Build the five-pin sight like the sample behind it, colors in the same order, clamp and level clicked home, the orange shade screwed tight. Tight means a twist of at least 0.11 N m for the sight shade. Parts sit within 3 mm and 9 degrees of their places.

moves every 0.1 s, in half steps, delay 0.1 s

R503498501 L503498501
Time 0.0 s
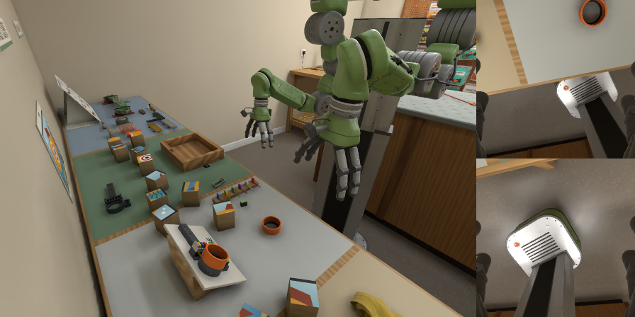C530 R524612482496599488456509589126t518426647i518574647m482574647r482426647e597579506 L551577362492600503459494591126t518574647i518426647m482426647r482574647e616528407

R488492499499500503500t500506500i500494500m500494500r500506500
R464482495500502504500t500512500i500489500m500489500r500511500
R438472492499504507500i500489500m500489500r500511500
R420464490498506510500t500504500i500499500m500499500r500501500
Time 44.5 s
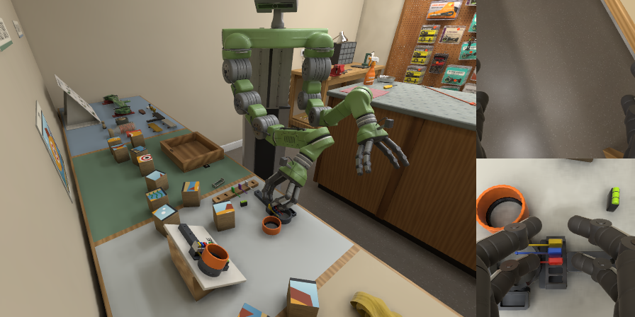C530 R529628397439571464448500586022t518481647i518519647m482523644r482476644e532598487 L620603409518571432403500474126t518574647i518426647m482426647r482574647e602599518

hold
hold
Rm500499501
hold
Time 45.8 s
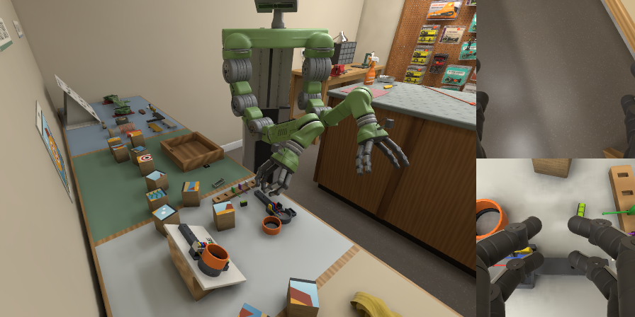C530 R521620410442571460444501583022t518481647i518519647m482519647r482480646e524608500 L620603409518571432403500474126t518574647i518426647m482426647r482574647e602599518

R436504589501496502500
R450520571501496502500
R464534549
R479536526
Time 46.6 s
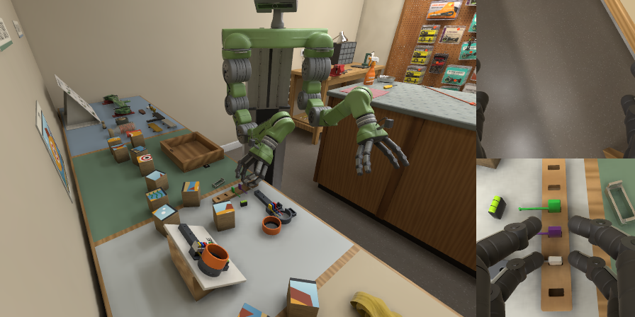C530 R508627427443571458441500581022t518481647i518519647m482519647r482480646e514619516 L620603409518571432403500474126t518574647i518426647m482426647r482574647e602599518

hold
Rm500482494r500517495
Rm500480492r500520492
Rm500481491r500519491
Rm500481491r500519491
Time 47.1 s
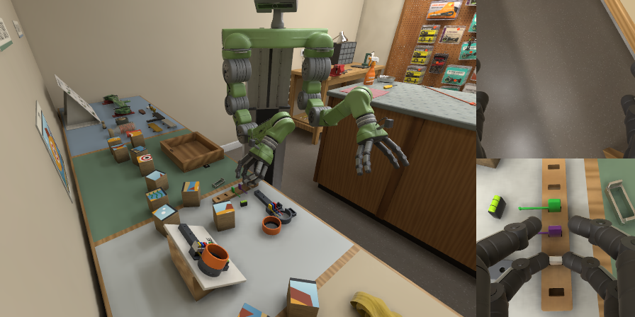C530 R508627427443571458441500581022t518481647i518519647m482512645r482487645e514619516 L620603409518571432403500474126t518574647i518426647m482426647r482574647e602599518

Rm500481491r500519491
Rr500519491
hold
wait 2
R498484501
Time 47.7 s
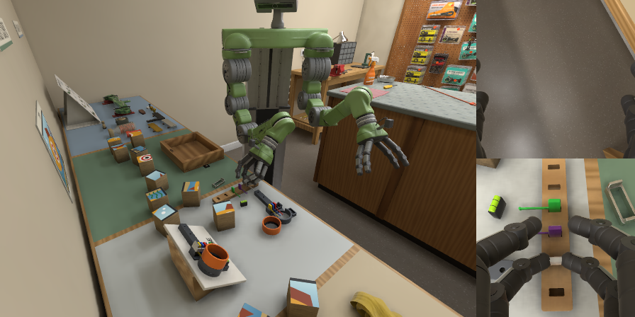C530 R508627427443571458441500581022t518481647i518519647m482512644r482488644e514619516 L620603409518571432403500474126t518574647i518426647m482426647r482574647e602599518

R503470496
R518466478500502500500
R538472455500504500500
R552484437500506500500
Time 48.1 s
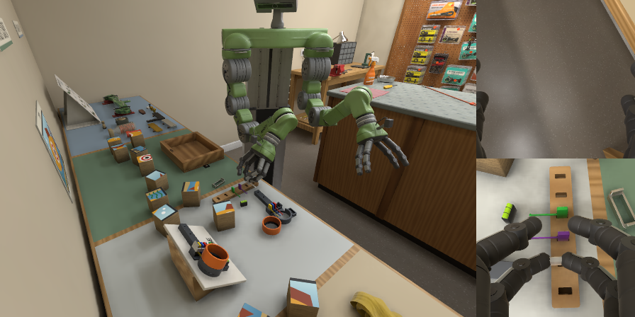C530 R510622424442570459442500581022t518481647i518519647m482512644r482488644e516616512 L620603409518570431403500474126t518574647i518426647m482426647r482574647e602599518

R561496428500506500500
R564500425500506500500
R562500426499506498500
R559502429497506499500
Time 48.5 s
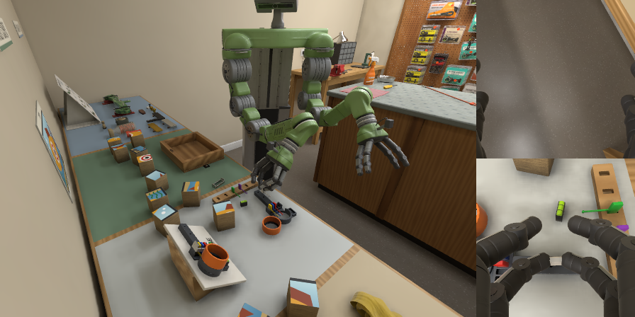C530 R522621409440570463446499584022t518481647i518519647m482512644r482488644e525607498 L620604409518571432403500474126t518574647i518426647m482426647r482574647e602599518

R554506436497504499500
R535512461
R513516485498500496500
R500514500
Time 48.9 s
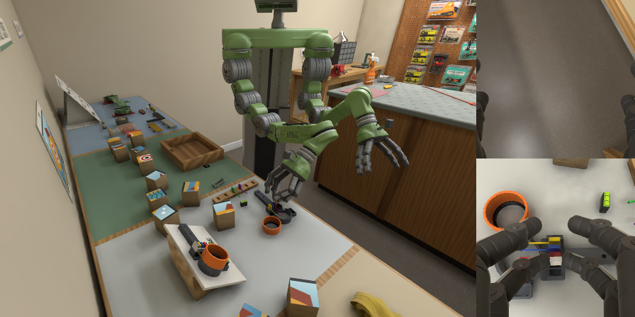C530 R531623398438570464449499586022t518481647i518519647m482512644r482488644e533596487 L620604409518571432403500474126t518574647i518426647m482426647r482574647e602599518

hold
hold
hold
hold
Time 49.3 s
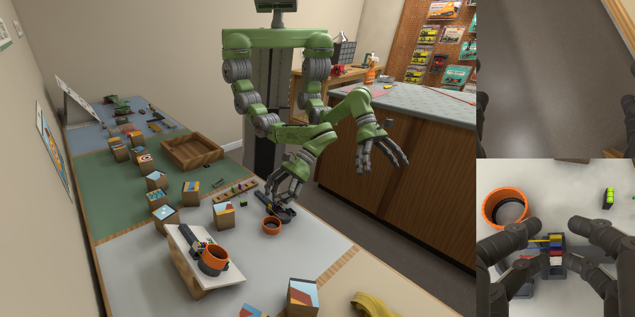C530 R531624398439571464449500586022t518481647i518519647m482512644r482488644e533596487 L620603409518570431403500474126t518574647i518426647m482426647r482574647e602599518

hold
R497500504
R497504504
R497508504
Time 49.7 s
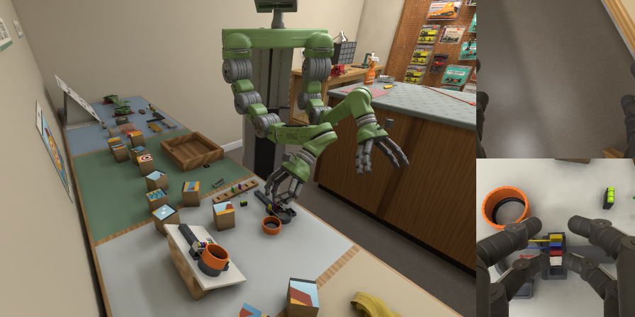C530 R531625398439571464449500586022t518481647i518519647m482512644r482488644e533597487 L620603409518571432403500474126t518574647i518426647m482426647r482574647e602599518

R497510504
R499510503500502500500
R498510501
R498508501
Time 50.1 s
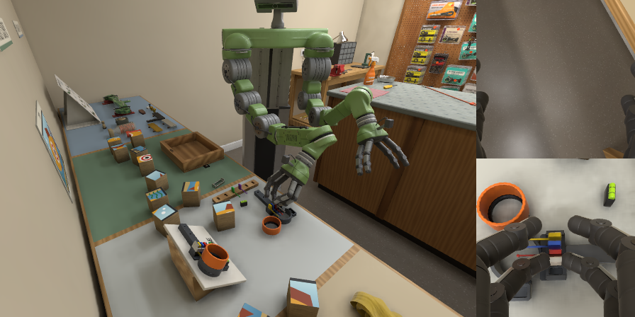C530 R531627398439571464450500587022t518481647i518519647m482512644r482488644e533597487 L620603409518571432403500474126t518574647i518426647m482426647r482574647e602599518

hold
hold
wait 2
Rm500501499r500499499
Rm500510499r500490499
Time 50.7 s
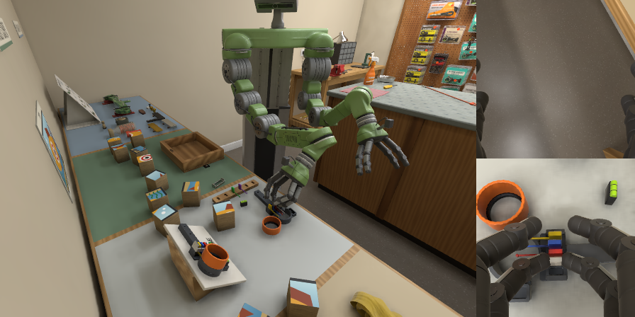C530 R531628398439571464450500587022t518481647i518519647m482512644r482488644e533597487 L620603409518571432403500474126t518574647i518426647m482426647r482574647e602599518

Rm500509498r500491498
Rm500509497r500491497
Rm500505501r500495501
Rm500501503r500500503
